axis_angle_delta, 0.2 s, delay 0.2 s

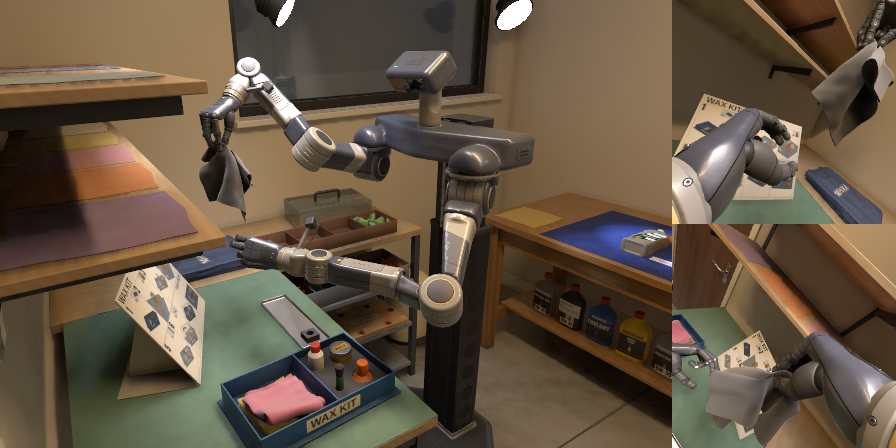R 558 -249 1332, 20 9 -98, 90 39 21, 0, tips 16 36 125, 25 50 126, 3 47 125, -10 43 56, -22 42 51. L 549 -131 1085, 0 -96 -26, -90 11 -42, 34, tips 15 -22 124, 23 -71 125, 6 -71 126, -10 -40 66, -22 -39 60. Base. Camera 955 988 1576, -49 -80 -35, -85 53 -3

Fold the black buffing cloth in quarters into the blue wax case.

right position: 0.0 0.0 0.0; thumb: 0.1 2.5 -1.0; index: -0.5 -1.3 -0.6; middle: 0.1 -0.9 -0.7; ring: -0.1 0.0 0.1; little: 0.0 0.0 0.0
left position: -0.4 -0.3 0.3; rotation: -0.61 0.78 -0.14 24.7; gripper: 3.4; thumb: 0.0 0.0 0.0; index: 0.0 0.0 0.1; middle: 0.0 0.0 -0.1; ring: 0.0 0.0 0.0; little: 0.0 0.0 0.0
base: 0.0 0.0 0.0
